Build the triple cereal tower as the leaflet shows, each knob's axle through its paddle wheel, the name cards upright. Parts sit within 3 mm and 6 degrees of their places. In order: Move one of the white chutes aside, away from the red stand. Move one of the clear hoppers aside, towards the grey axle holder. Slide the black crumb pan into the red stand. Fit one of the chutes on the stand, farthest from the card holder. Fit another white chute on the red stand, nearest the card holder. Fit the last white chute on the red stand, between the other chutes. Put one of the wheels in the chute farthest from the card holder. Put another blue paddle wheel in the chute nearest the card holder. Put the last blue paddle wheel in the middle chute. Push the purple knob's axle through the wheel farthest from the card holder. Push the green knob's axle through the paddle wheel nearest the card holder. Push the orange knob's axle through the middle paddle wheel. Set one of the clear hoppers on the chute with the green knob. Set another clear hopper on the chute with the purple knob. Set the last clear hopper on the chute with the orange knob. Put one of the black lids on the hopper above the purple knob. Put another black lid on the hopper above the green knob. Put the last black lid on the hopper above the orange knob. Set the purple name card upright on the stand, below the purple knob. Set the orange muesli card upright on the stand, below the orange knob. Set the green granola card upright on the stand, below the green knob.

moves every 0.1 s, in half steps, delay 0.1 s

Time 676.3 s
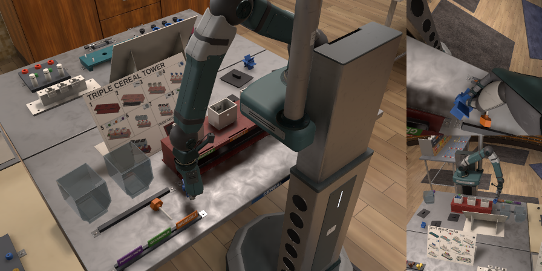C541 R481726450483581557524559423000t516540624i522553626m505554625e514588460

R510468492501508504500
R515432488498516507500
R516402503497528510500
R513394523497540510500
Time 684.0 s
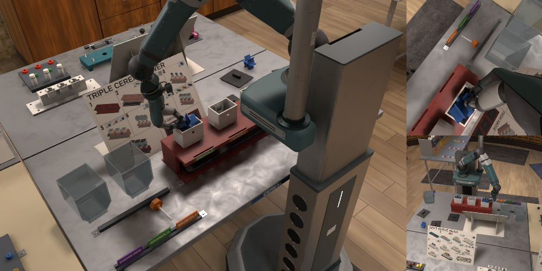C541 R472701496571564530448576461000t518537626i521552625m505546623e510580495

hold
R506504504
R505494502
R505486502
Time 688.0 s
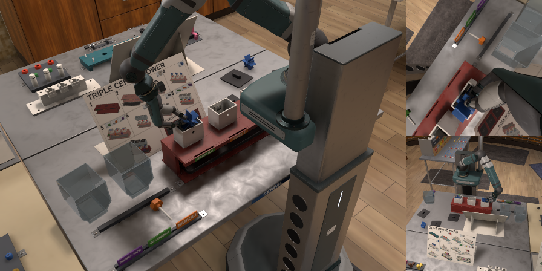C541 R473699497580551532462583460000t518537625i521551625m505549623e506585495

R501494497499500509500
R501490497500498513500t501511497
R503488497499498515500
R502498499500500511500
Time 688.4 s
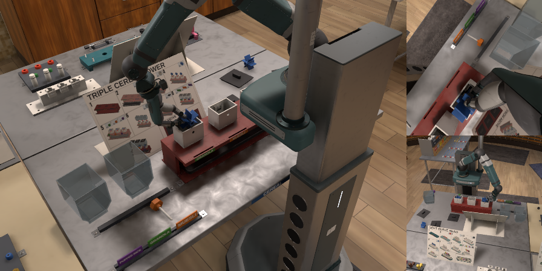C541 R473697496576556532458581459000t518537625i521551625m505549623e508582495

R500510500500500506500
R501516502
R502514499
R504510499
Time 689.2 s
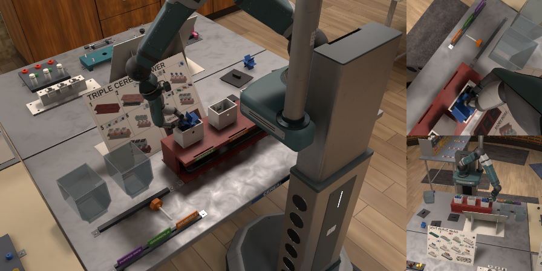C541 R473700496574559532455579459000t519537626i521551625m505548622e509581494

R500512500501500491500
R497518499500500483500t499510497m500501500
R497522499502502476500
R500524500501502478500t496514495i500495498m499507503
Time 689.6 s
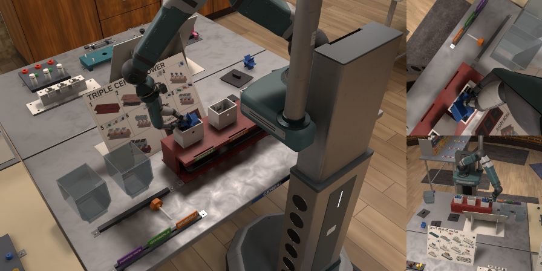C541 R472701496578553532461582459000t520535626i521551625m505542620e506584494

hold
hold
R507518502500502496500
hold
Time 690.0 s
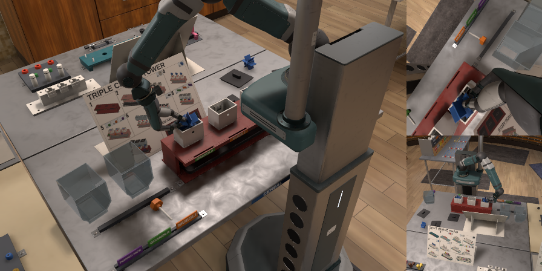C541 R472701496581549533465584459000t520533626i521549624m505539618e503589494

R506512500
R506504500
R506496500
R508488497
R507488495t496513496
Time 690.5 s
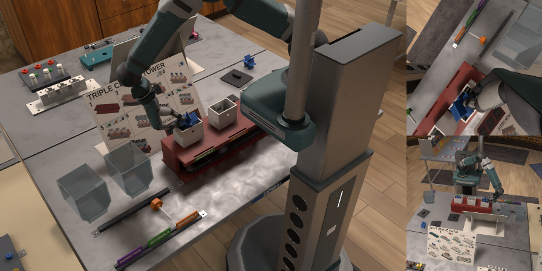C541 R472700496581549532466585459000t520535626i521550625m505543620e503588494

Rt498512496m500500501
Ri500496498m501496498
hold
Rt500511497
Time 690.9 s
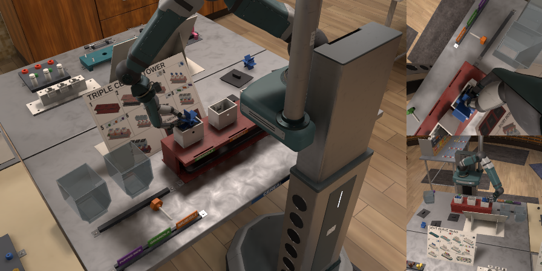C541 R472698496582547532466585460000t517537625i521551625m504550624e504587494

hold
R503498497
R503482497
R503466497t500510497m500496498
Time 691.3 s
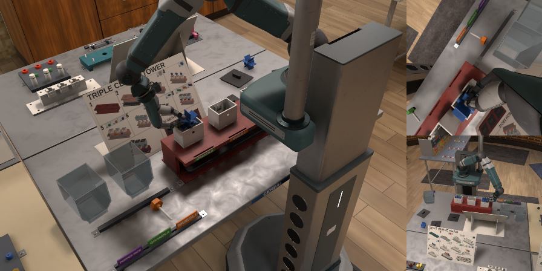C541 R473698496582547532467585460000t518537625i522552625m505550623e504587494

R502456495
R504454492500496500500
R510456481496488500500
R516462468494478500500
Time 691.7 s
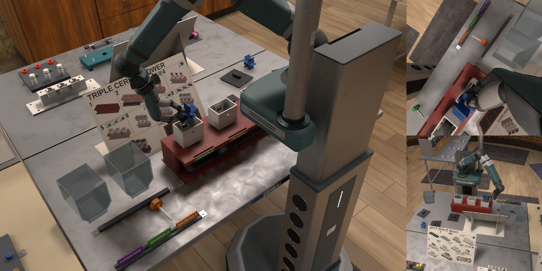C541 R473690496582547532467585459000t519537625i522552625m505549623e508583494

R527478452490466502500
R534494441486454503500
R538504435484448502500
R538508435484444502500
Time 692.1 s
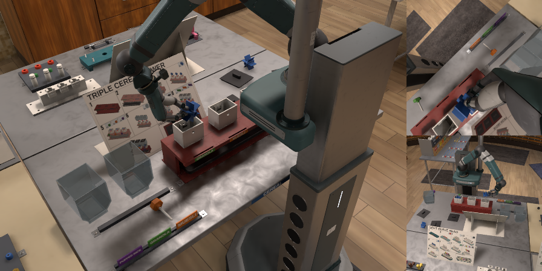C541 R477684488572551547477581447000t519537625i522552625m505549623e513577489

R539514439484444502500
R537520444484444502500
R534530447483444500500
R531540450483444500500
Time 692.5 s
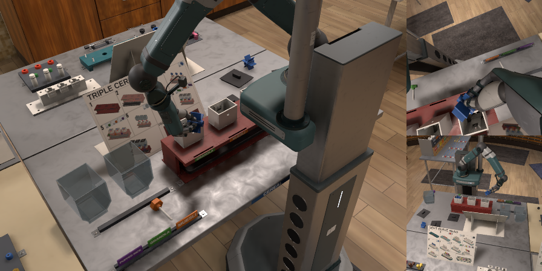C541 R484687476548559565500574433000t519537625i522552625m505549623e518575480

R528546455483444500500
R527548458483444500500
R527550458483444500500
R525552459483444500500
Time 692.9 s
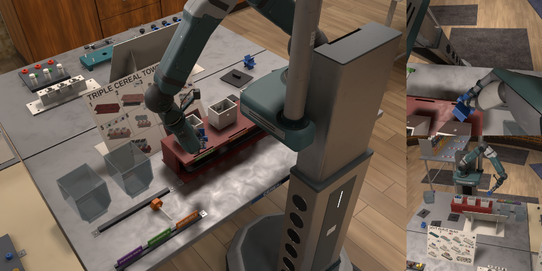C541 R489696466520567572529566431000t519537625i522552625m505549623e520576472

R526558461485442499500
R521562465485444499500
R513566476485448499500
R500570489485454499500
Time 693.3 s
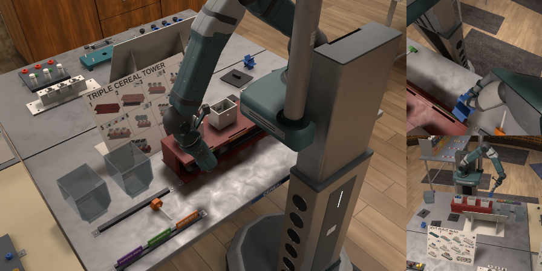C541 R493708457492575566556558441000t519537625i522552625m505549623e521580463

R494576500489466500500
R491580505494480500500
R493572505496492501500
R497558503
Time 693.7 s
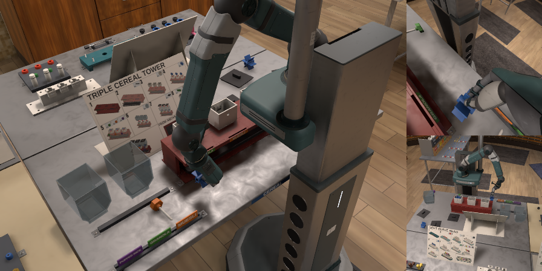C541 R492723456478580556570553452000t519537625i522552625m505549623e516588458

R499534503
hold
hold
hold
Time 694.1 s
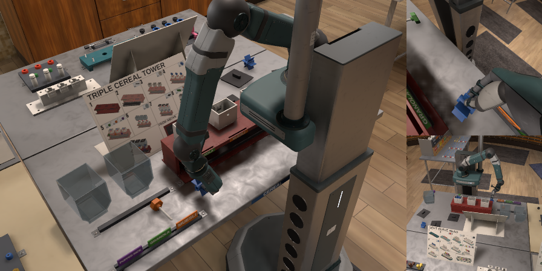C541 R491731456477580555570553452000t519537625i522552625m505549623e512594456

R500516500505502496500
R497532499508506493500
R497534499
R500524500
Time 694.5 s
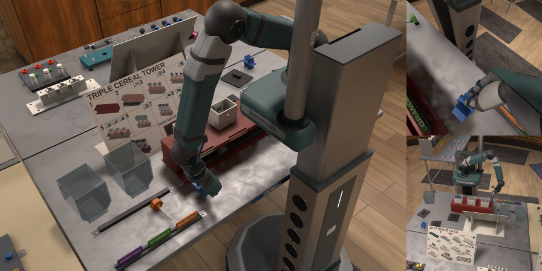C541 R491734456481579558570552452000t519537625i522552625m505549623e511597455

R502514499500500500500
hold
hold
hold
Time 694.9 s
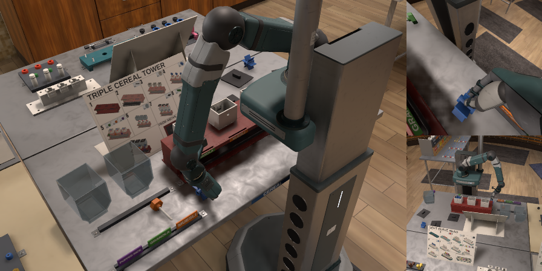C541 R492737455481579558571552452000t519537625i522552625m505549623e509601454

hold
hold
Rt500505498i499498499m500498499
Rt499500500i500499500m500499500
Rt500498500i500502500m500502500
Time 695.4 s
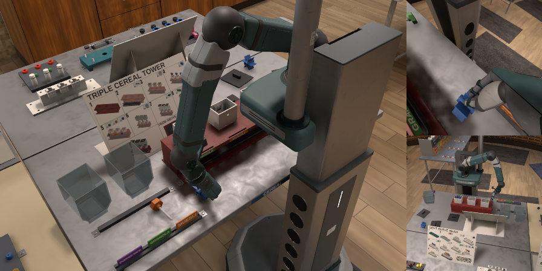C541 R491737456481579558571552452000t519537625i521552625m505549623e509601454

Rt500496500i501504500m500505500
Rt499493499i500510500m500511501
Rt498495499m500510502
Rt497498499
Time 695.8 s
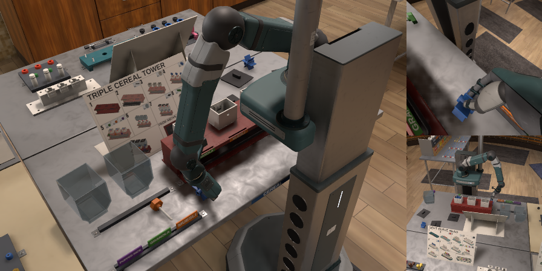C541 R491737456481579558571552452008t518533625i522556625m505554623e509600454

Rm499503501
R502498499m499503501
R505490496500498500500m499503501
R508484493499496503500
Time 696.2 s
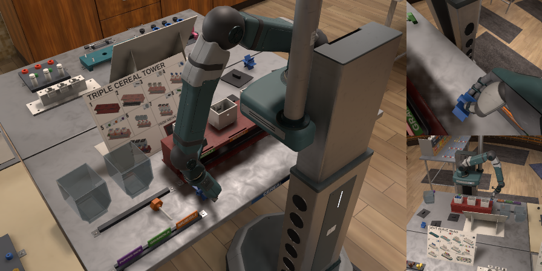C541 R492736455481579558571552452016t516531624i521562625m504561625e509600454

R509482495498496505500
R508484497492498512500
R508488504488498519500
R508490504484498525500
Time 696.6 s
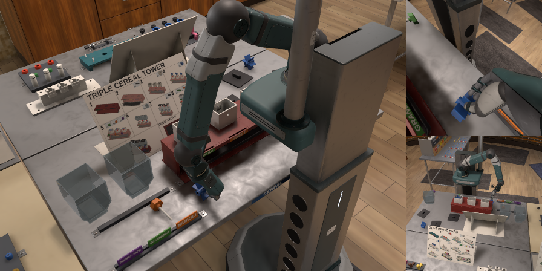C541 R493733454477580556570554452017t516531624i521562625m504563625e512595454

R508490504483498528500t500501500
R508492504484498525500
R507494502489498521500
R506496500492500514500
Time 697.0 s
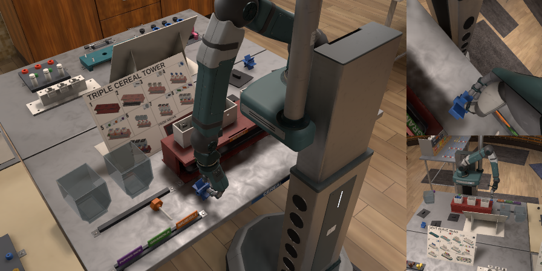C541 R494730454462581545560558446016t516531624i521562625m504563625e517588457

R504500499498500507500
hold
hold
hold
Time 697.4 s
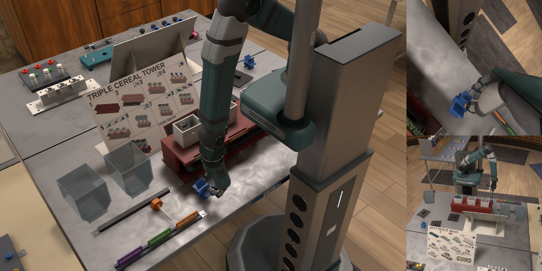C541 R495730454458581542557559443016t516531624i521562625m504563625e518586457

R494514502
R489524506
R488530509503502501500
R490524508
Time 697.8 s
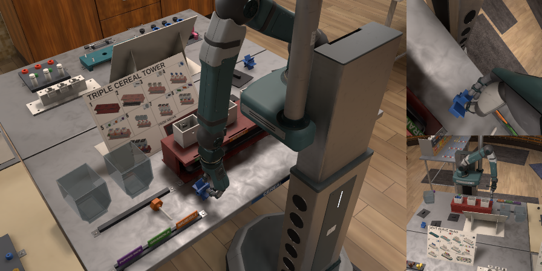C541 R493732455458581542557559443016t516531624i521562625m504563625e516588457

R495516504503502501500
hold
hold
hold
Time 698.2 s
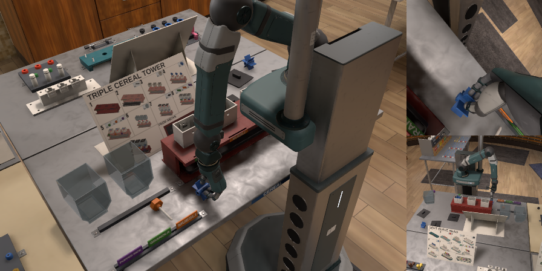C541 R492735456459581542557559443016t516531624i521562625m504563625e514591457

Rt499505500i500496500m500495500
hold
Ri500496500m500495500
Rt500504500i500496500m500495500
Rt500504500i500496500m500495500
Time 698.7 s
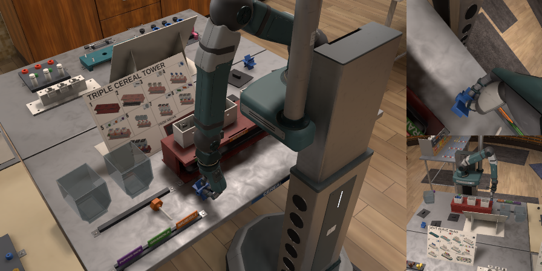C541 R492735456459581542557559443007t515536624i521558625m504557625e514591457

Rt500504500i500495500m500495500
Rt500505500i500495500m501495500
Rt500502500i500499500m501499500
Rt501506498i499498499m500499499
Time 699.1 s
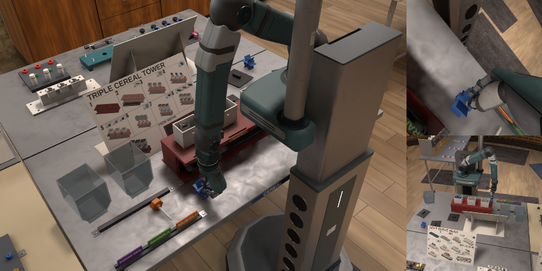C541 R492735456459581542557559443000t515538625i522554626m504553626e514591457

R502502499t501510496i499496498m500498498
R502492499t501510496i499495498m500497498
R502476499t501510497i500493498m500495498
R501462497
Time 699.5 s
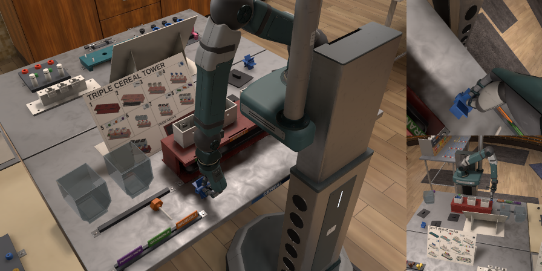C541 R492734456459581542557559443000t515540624i521554626m504554626e514590457

R501460497
R501470497
R502486499
hold
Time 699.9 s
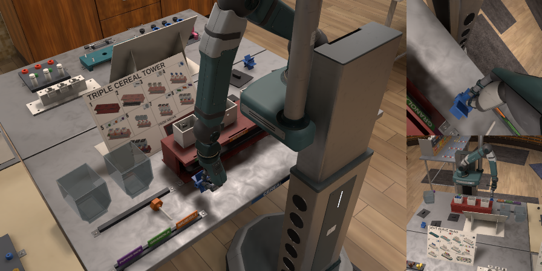C541 R492727456459581542557559443000t515540625i522554626m504553626e518584460

hold
R508472493501512504500
R516440490501524504500
R516416498501538504500
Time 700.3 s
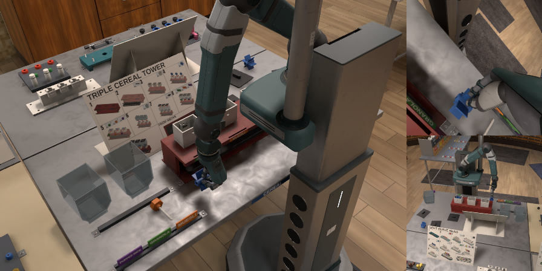C541 R493723456460581544553559439000t515540625i522554626m503553626e520582461

R506412511501546504500
R492416524501552502500
R483424534501556502500
R479432542501556502500
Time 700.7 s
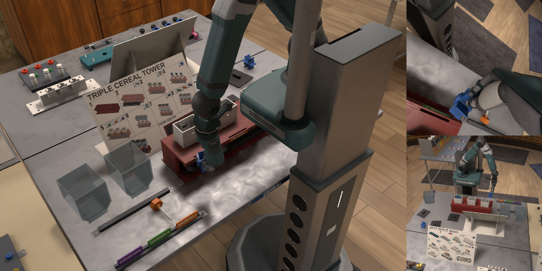C541 R494705459476581554530559425000t515540625i522554626m503553626e531569470

R474438546501556502500
R472440546501556502500
R470442547501556502500
R471446549501556502500
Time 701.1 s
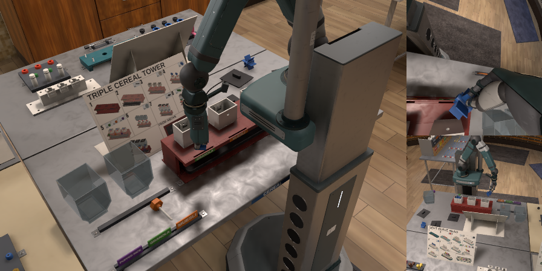C541 R489692470498582558497558418000t515540625i522554626m503553626e537563481

R469452550501556502500
R466462553501556502500
R464472558501556502500
R463478561501556502500
